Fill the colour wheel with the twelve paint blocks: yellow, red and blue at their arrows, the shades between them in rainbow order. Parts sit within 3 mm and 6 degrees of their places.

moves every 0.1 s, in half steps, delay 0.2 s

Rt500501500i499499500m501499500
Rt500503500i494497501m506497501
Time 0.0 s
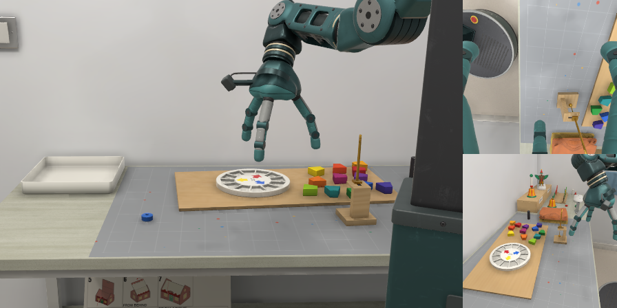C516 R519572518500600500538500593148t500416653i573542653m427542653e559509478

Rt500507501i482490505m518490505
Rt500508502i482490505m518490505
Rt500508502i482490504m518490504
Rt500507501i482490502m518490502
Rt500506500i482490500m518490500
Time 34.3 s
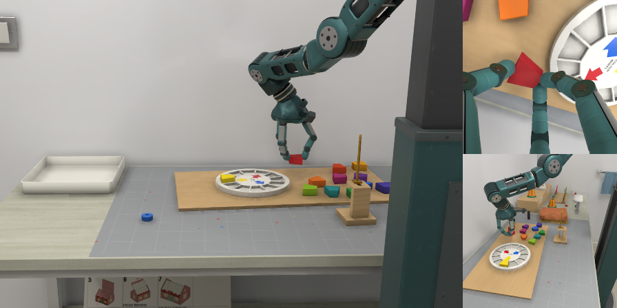C516 R535605616500600500400500491024t500458653i508505653m492505653e558525568

R439506491500398500500
R445512491500408500500
R462514493501436501500
R479512496500464503500
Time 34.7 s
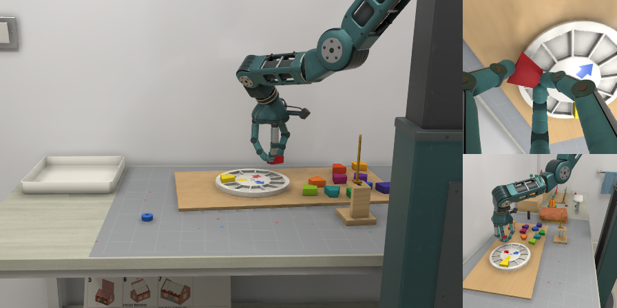C516 R522606614501600500435500424024t500458653i508505653m492505653e558530559

R493506499500486503500
hold
hold
hold
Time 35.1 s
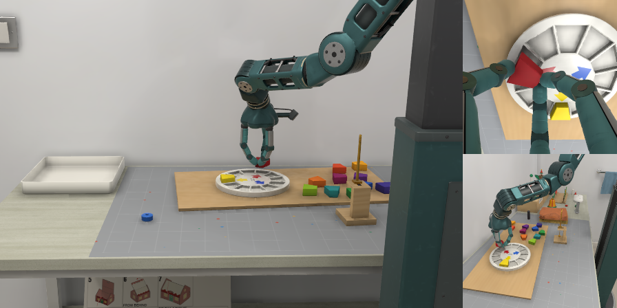C516 R517608613500600500462500407024t500458653i508505653m492505653e558532557

R501510501
R503520500
R503522500
R500516500
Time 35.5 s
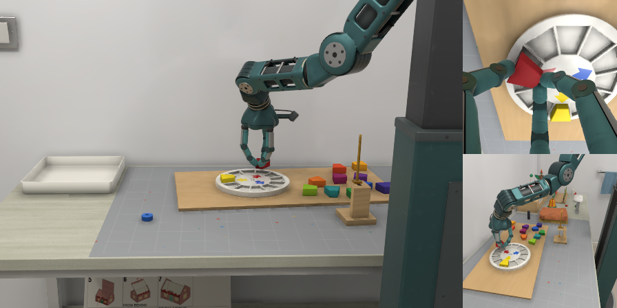C516 R517610613500600500462500408024t500458653i508505653m492505653e559532557

R500512500
R500510500
R500512500
R500510500
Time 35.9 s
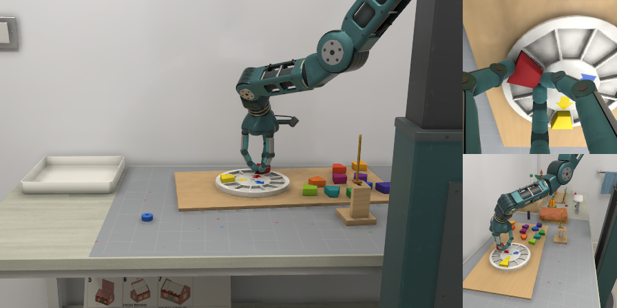C516 R517613613500600500462500408024t500458653i508505653m492505653e557531558

hold
hold
hold
Rt500487500i503502500m497502500
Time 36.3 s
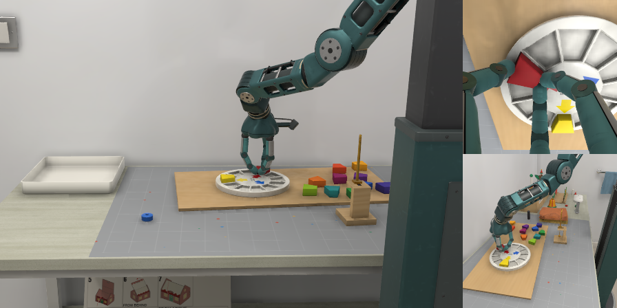C516 R517615613500600500462500408024t500458653i508505653m492505653e557530559

Rt500486501
Rt500486501i504502500m496502500
Rt500490499i502501500m498501500
Rt500498499i500500501m501500500
